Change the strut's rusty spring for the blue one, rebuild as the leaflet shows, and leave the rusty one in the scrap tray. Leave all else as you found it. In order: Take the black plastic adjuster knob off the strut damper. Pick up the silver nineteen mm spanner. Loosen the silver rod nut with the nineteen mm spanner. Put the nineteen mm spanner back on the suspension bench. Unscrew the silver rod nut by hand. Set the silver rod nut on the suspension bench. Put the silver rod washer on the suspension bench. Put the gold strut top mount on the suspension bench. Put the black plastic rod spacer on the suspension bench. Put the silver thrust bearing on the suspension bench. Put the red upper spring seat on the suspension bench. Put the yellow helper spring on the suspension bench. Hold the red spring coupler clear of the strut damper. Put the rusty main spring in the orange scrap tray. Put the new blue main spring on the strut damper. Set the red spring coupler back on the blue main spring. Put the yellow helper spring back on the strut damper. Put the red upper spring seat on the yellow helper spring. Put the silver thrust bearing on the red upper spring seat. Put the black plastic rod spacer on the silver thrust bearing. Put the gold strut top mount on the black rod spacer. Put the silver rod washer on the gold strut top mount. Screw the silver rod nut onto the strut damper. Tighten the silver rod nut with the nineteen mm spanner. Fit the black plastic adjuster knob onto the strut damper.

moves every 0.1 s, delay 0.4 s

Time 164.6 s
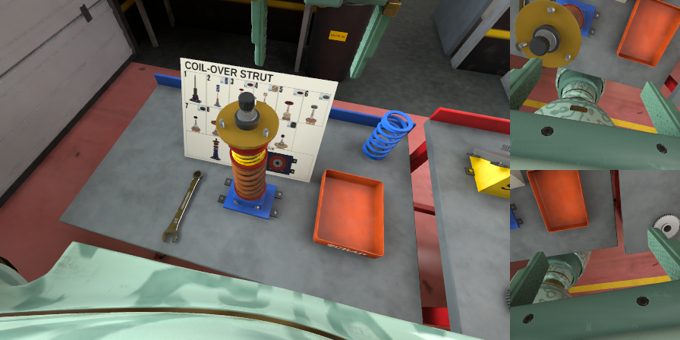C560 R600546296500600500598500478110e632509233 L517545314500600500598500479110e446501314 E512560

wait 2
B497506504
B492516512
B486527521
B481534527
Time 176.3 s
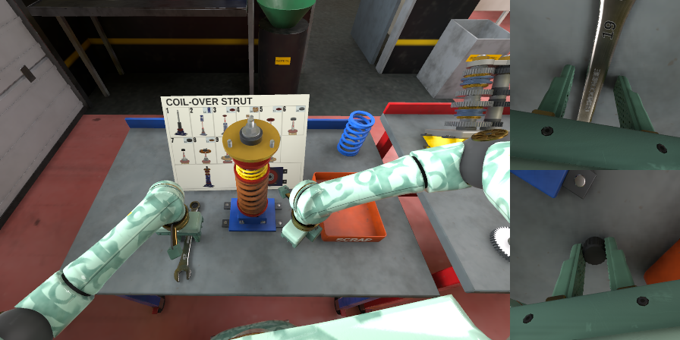C553 R530659305500600500571500571023e593567303 L452660307500600500400500502045e412603248 E490553

hold
hold
hold
R499500500500500500521 L500501500
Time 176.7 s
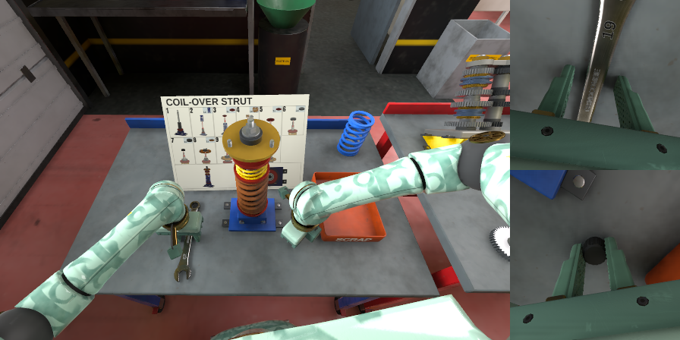C553 R530659305500600500571500571023e593567303 L452660307500600500400500502045e412603248 E490553

L500500500500500500460
R500500500 L500499500500500500460
L500500500500500500470
hold
L500498499
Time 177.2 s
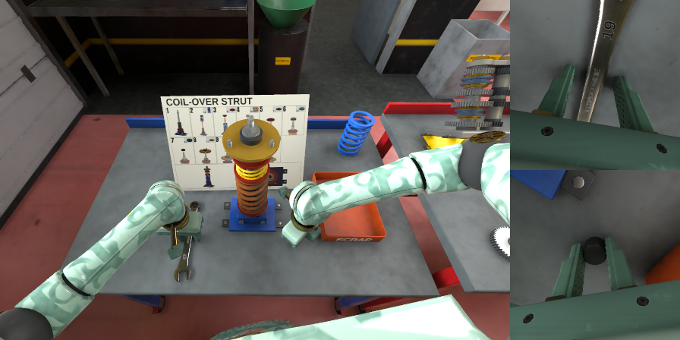C553 R530659305500600500571500571044e593567303 L452660306500600500400500502044e412602248 E490553

L500488499
R500498500 L500475501
R500489499 L501461506500497500500
R499478499500500500526 L501451512500494500500
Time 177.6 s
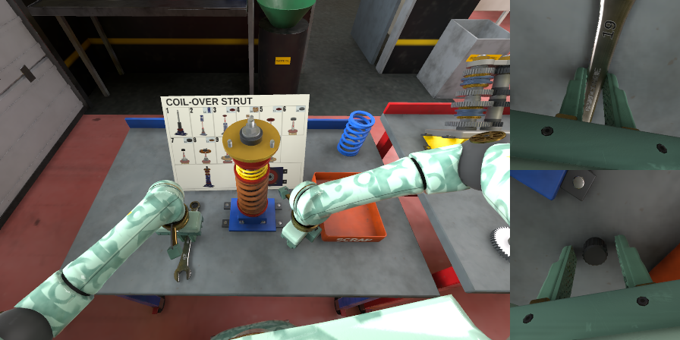C553 R530659305500600500571500571044e593567303 L452660306500600500400500502019e412602248 E490553

R499464501500499500500 L502448519500491500500
R497452502500498500500 L503449524500488500500
R496446502501497501500 L503449527500486500500
R494445503501496501500 L503449527500486500500
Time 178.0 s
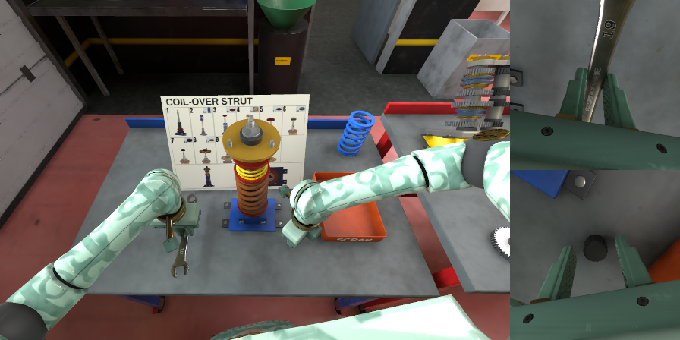C553 R530655305500600500571500571055e594565304 L452645309500600500400500498019e409599252 E490553

R494444504501496501500 L503449527500486500500e495458539
R494444504500496501500 L503450527500486500500e497455537
R494445504500496501500 L504450527500485500500
R493444504501495501500 L505450528500484500500
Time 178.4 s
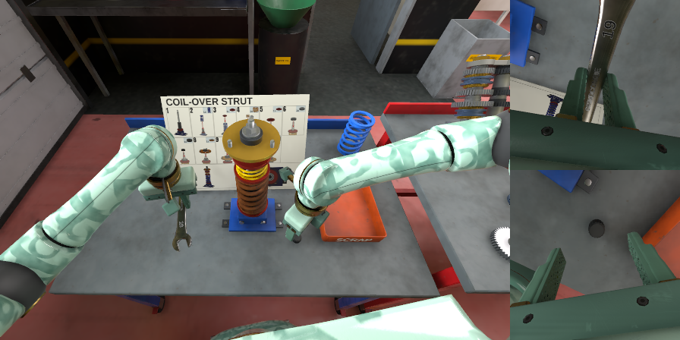C553 R528633306498600502568500574070e598552306 L454624320500600500402500479019e408588267 E490553

R493443504501495501500 L505451528500485500500
R493443504500495501500 L505451528501487500500
R493444503500496501500 L507451528501488500500
R493444503501496501500 L508452528501488500500
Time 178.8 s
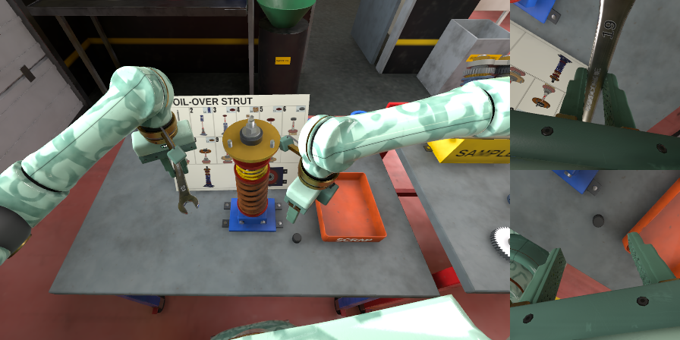C553 R526609308496600503563500578070e599538307 L455603331500600500409500458019e408568282 E490553

R494444504501495501500 L510455527501487500500
R494444504501495501500 L512458523501487500500
R493445504500496501500 L517470513501490500500
R493446503500496502500 L522481503501494500500
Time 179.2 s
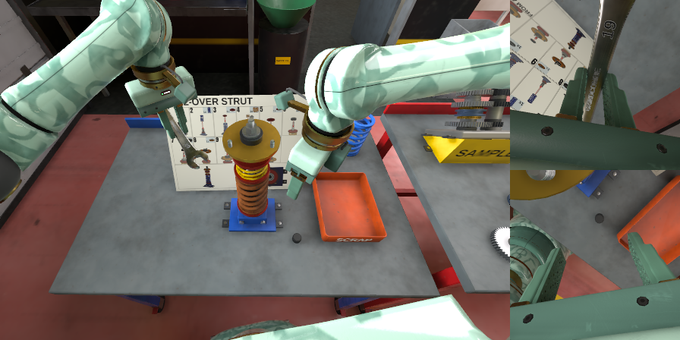C553 R523586310494600504558500582070e599523306 L458583344500600500419500441019e415549291 E490553

R494456502501496501500 L523493495
R497469501501497501500 L521499491
R498484501 L512501493
L505500497
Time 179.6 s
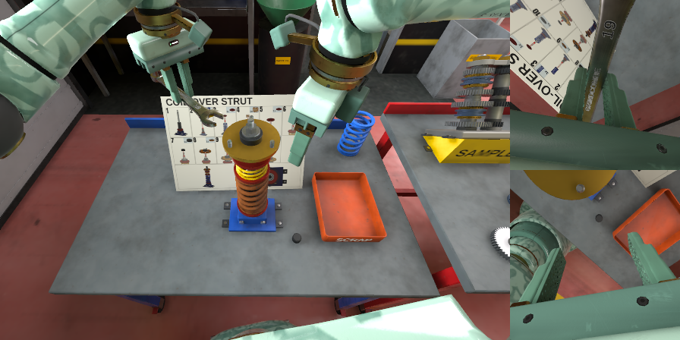C553 R521565312492600505553500585070e598513304 L464571350500600500428500430019e423538294 E490553

hold
hold
hold
hold
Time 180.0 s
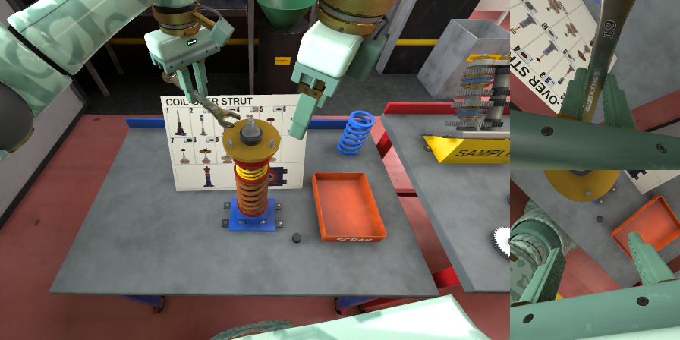C553 R520554313490599505550500587070e597506301 L471570348500600500429500429019e427537295 E490553

hold
L500498499
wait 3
L503499498
L508500496
L512500495500501500500
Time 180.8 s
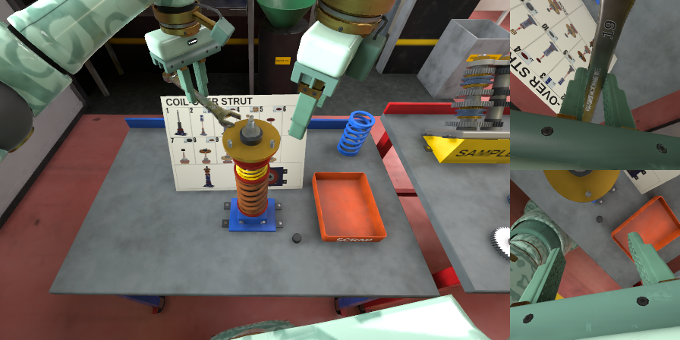C553 R520554313491599505550500587070e597506301 L471570348500600500429500430019e427536295 E490553

L512499494
L511499494
R500499499 L510499494
L509499493
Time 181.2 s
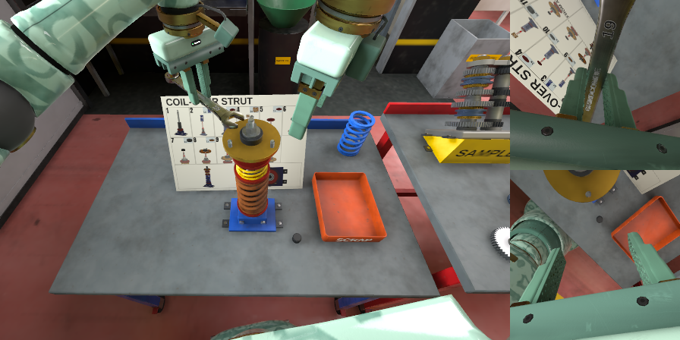C553 R520555313491599505550500587070e597506301 L474570347500600500429500430019e428536295 E490553

L510499493
L508499495
hold
hold
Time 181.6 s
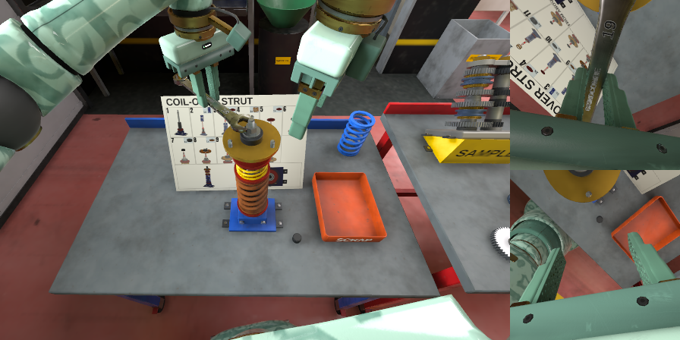C553 R520554313491599505550500587070e597506301 L478570344500600500428500430019e430536296 E490553

hold
L499499498500497500500
L497499496500495500500
L496499494500493500500
L495499493499491500500
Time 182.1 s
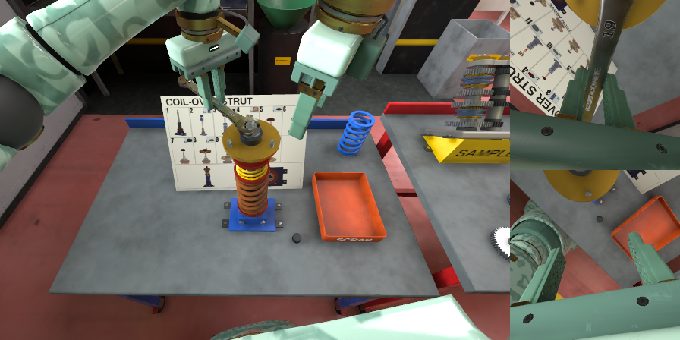C553 R520554313491599505550500587070e597506301 L480570343500600500428500430019e430536296 E490553

L493499491499488500500
L492499489499487500500
L492499487499486500500
L492499485499484501500
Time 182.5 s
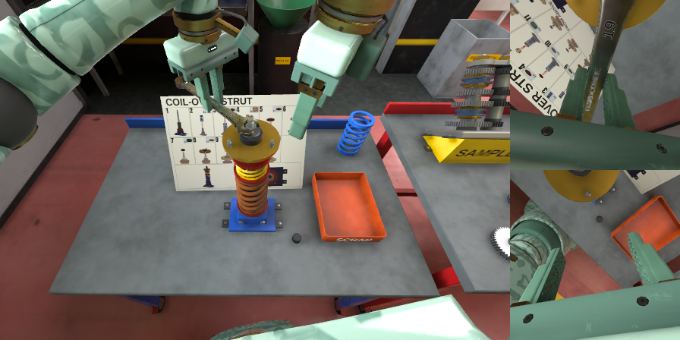C553 R520554313490599505550500587070e597506301 L479570342500600500432500427019e428535295 E490553

L492499484499483500500
L492499483499482500500
L493499482499482500500
L494499482499482500500
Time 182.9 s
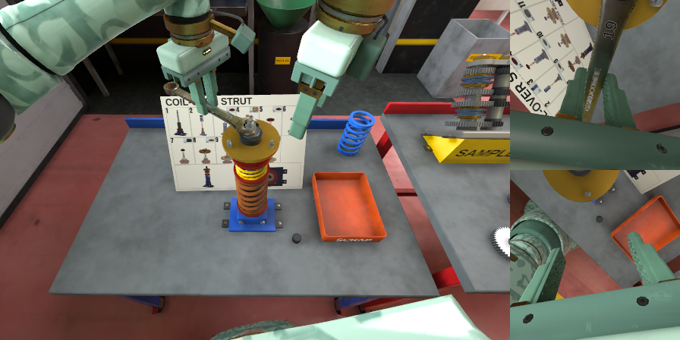C553 R520554313490599505550500587070e597506301 L477570339500600500445501416019e423534294 E490553

L496499484499484500500
L497498487500488501500
hold
L500499499499501500500
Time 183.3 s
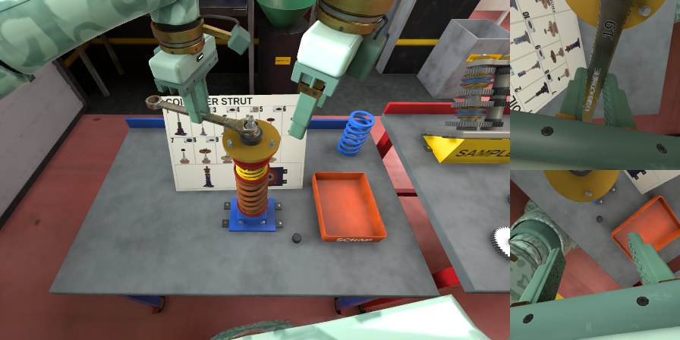C553 R520554313490599505550500587070e597506301 L474570332500600500472500404019e415530292 E490553

hold
hold
hold
R507505501502500503500 L493499498
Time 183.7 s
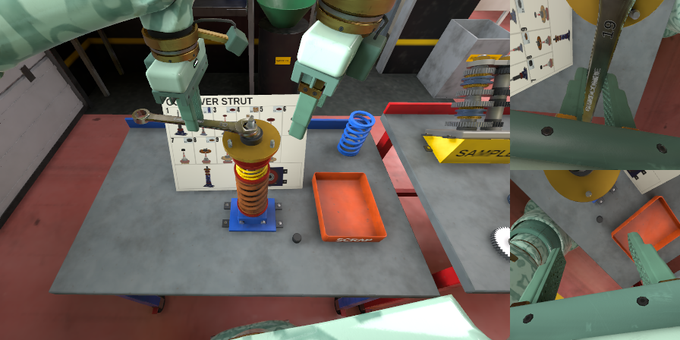C553 R520554313491599505550500587070e597506301 L473570328499600500486500401019e413528291 E490553

R515512504504499507500 L485499498
R525520506506498511500 L480498497e483506493
R532525508507498514500 L477497497e482504492
R535528509508498516500 L470496497
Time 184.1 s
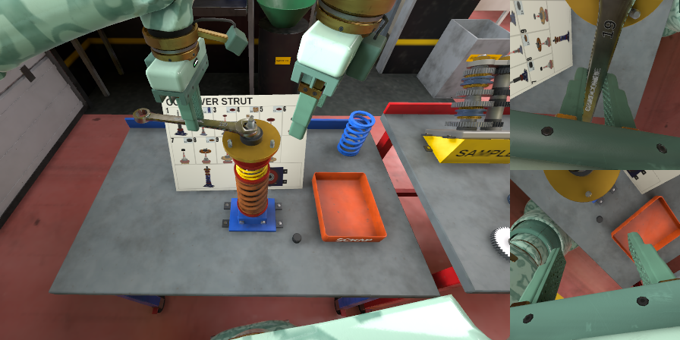C553 R520555313490599506550500587070e599507301 L473570328500600500484500401019e412528291 E490553

R536529509509498517500 L465497496
R535528508509498517500 L470505494500505500500
R535527508509498516500 L481516492500510500500
R536527509509497516500 L492531491500517500500
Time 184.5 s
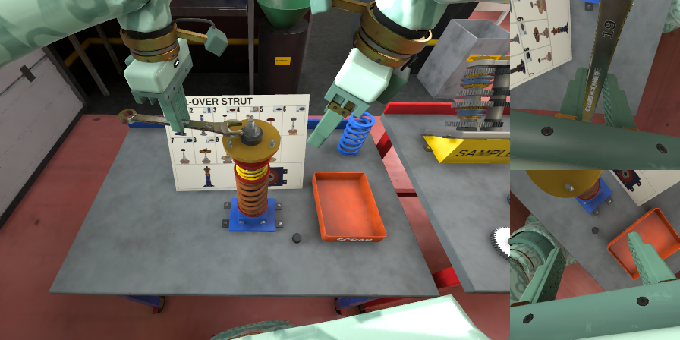C553 R531564316473595514548501588070e619524289 L463570327500600500484500401019e404529287 E490553

R534526508508497515500 L498543489500523500500
R528520507507498512500 L500551487500526501500e496549492
R519513505505499509500 L500552486500527500500
R510506502503500505500 L499553485500528500500
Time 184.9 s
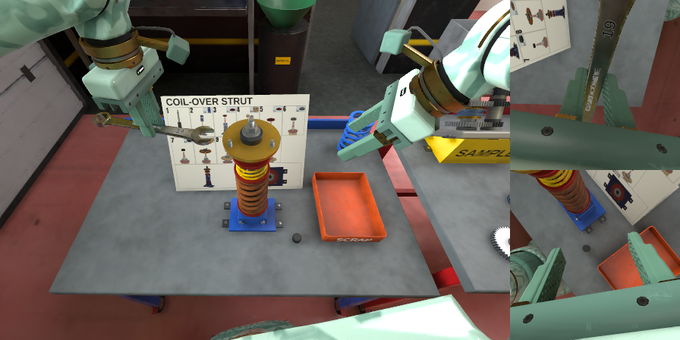C553 R546576320450583524545501590070e635536263 L453574325500600500474500403019e396536282 E490553

L499553485500528500500
L500552486500527500500
L500552486500527500500
L500552486500527500500e507544475
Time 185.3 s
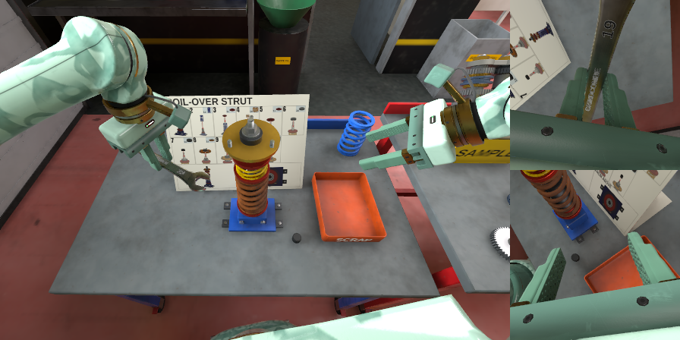C553 R555583323437572529542500591070e637536252 L452593320500600500443500418019e395552280 E490553

R500500500 L500553486500527500500
L500553486500527500500
L500552486500527500500
L501550488501523500500
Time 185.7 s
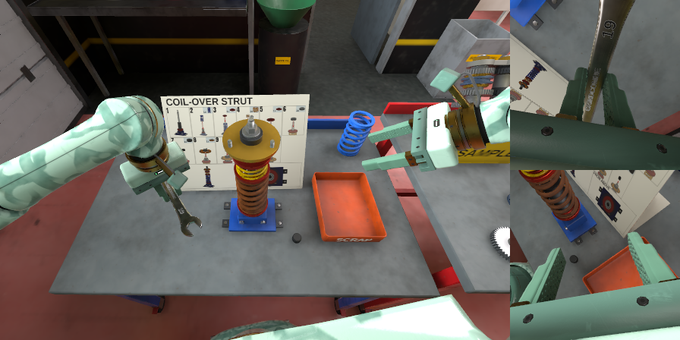C553 R556584323436571530543500591070e638536251 L452619313500600499412500452019e397576269 E490553

L501547491501517499500
L500540495500510499500
L500532499
L500522500501500500500
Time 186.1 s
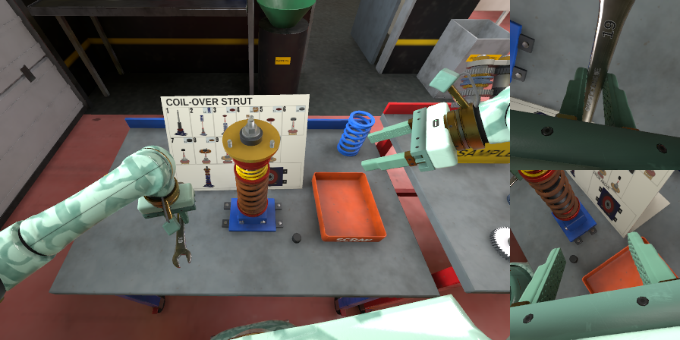C553 R556584323436571530543500591070e638536251 L452639308499600499401499485019e399587261 E490553

L501513500
L500505500
hold
L500500500
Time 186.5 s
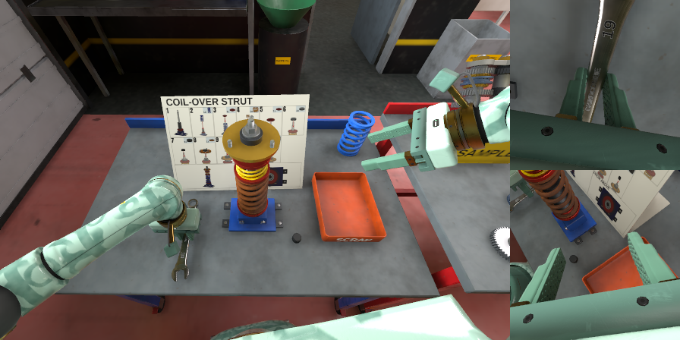C553 R556584323436571530543500591070e638536251 L452658306500600499400500502019e404594254 E490553

hold
L500500500500500500526
hold
hold
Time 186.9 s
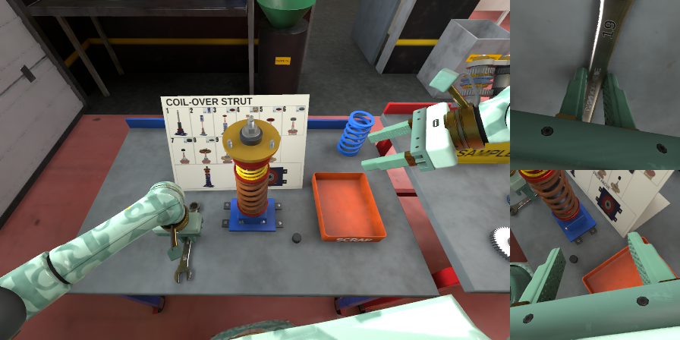C553 R556584323436571530543500591070e638536251 L452660306500600500400500502019e404595254 E490553

L500500500
L500498500
L500487501
L501474501
L503459502500501500500e494490509
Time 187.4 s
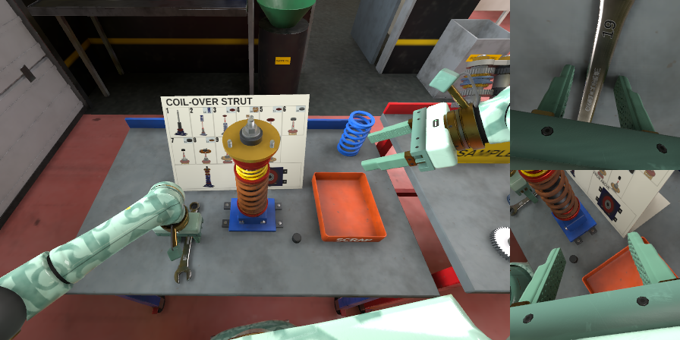C553 R556584323436571530543500591070e638536251 L452660306500600500400500502045e404595254 E490553

L506450503500503500493
L509445505500504500500
L512444506499505501500
L513444506499506501500
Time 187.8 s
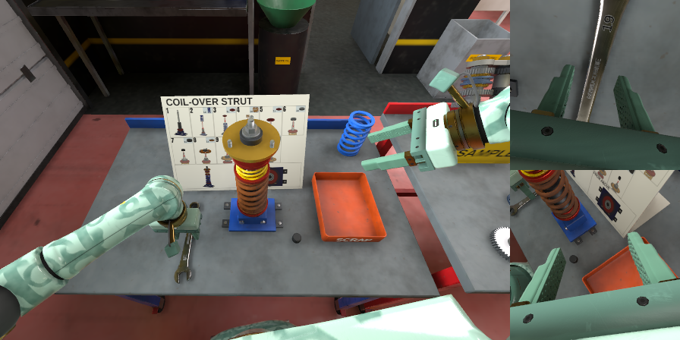C553 R556584323436571530542500591070e638536251 L452653306500600500400500502045e402593255 E490553

L514444505499506500500
L514443505499506500500
L514443505499506500500
L514443506499506500500
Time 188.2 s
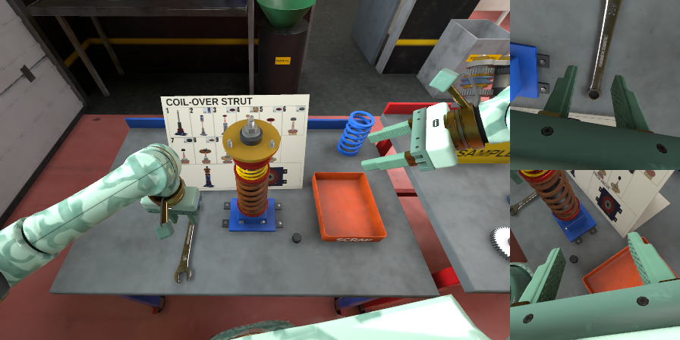C553 R556584323436571530543500591070e638536251 L457627309500600500400500509038e400582267 E490553

L515444506499507500500e509457525
L516444506500507500500e512457523
L517445506500507500500e514455521
L519446507499508500500e518454519
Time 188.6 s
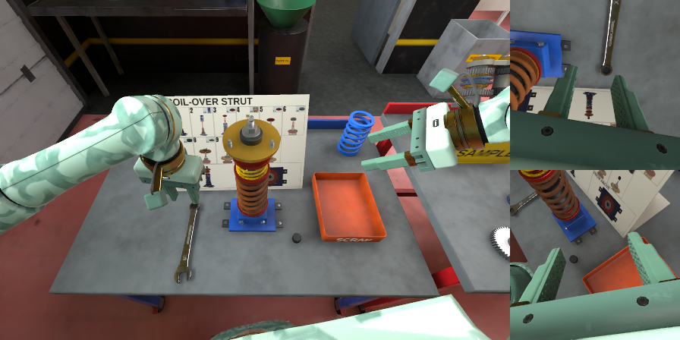C553 R556584323436571530543500591070e638536251 L462606311500600500401500516038e400569276 E490553

L522447509499509500500e522451516
L527450510500507500500e525451513
L531455512500505500500e531457511
L536468514500504500500
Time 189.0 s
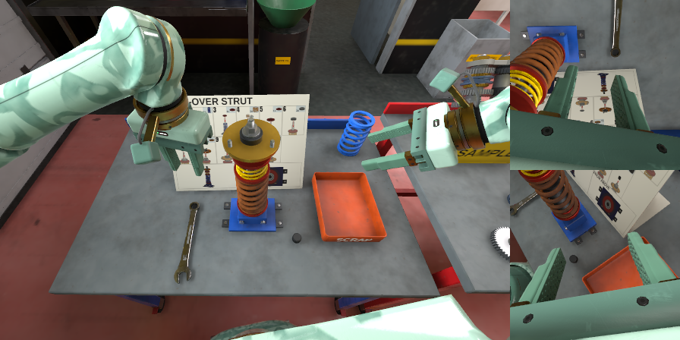C553 R556584323436571530543500591070e638536251 L470580314500600500404500528038e407545288 E490553

L539480516500505499500
L540491516501505499500
L536500515501504500500
L524512510
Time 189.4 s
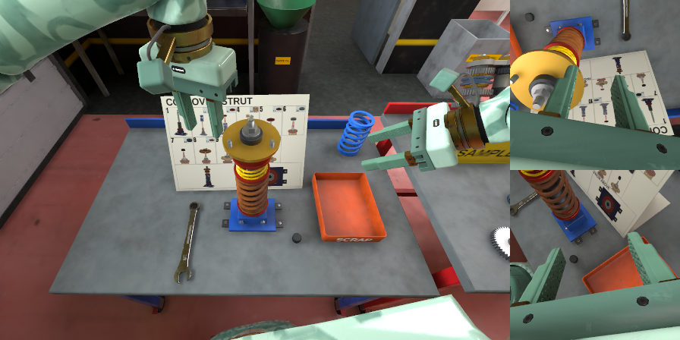C553 R556584323436571530543500591070e638536251 L483562320499600499407500537038e420527293 E490553

L512523505501501499500
L504528502
L501526500
L500516499
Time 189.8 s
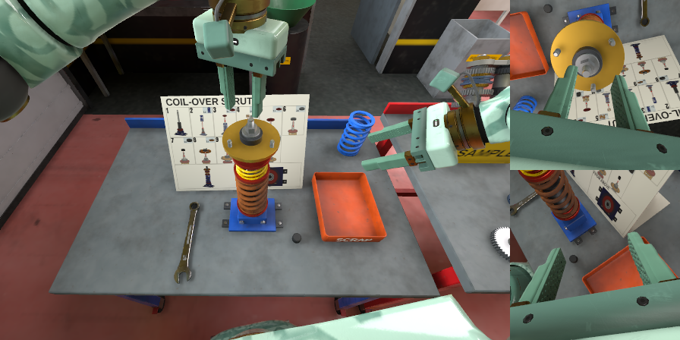C553 R556584323436571530543500590070e637536251 L497561326499600499409500542038e436527296 E490553

hold
hold
hold
L500500500
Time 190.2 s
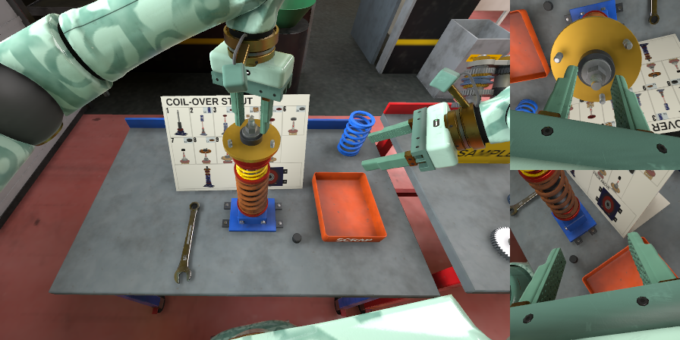C553 R556584323436571530543500591070e638536251 L499571326500600500409500542038e436536296 E490553

hold
L499499500
L499498499500500500462
hold
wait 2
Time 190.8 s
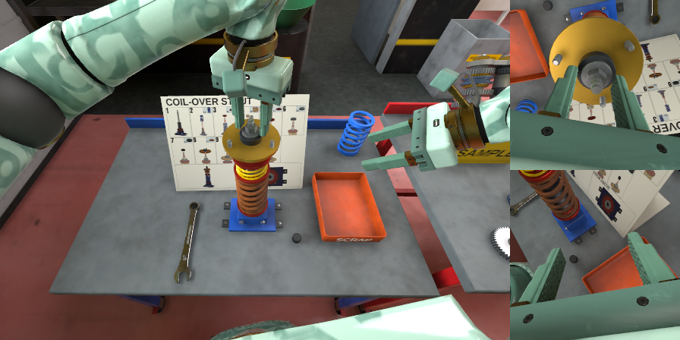C553 R556584323436571530543500591070e638536251 L499571326500600500409500542038e436536296 E490553

L500500499500498500500
L500500499500488500500
L500500499500475500500e499493500
L500500499500460500500
L500500499500448500500
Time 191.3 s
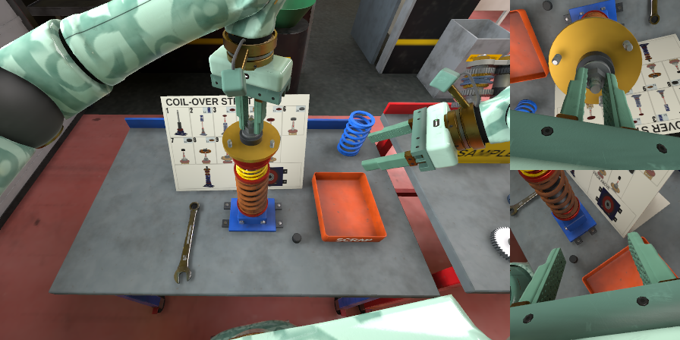C553 R556584323436571530543500591070e638536251 L498571326500600500409500542018e436535296 E490553

L500500499500442500500
L500500499500441500500
L501500499500441500500
L501499500500441500500
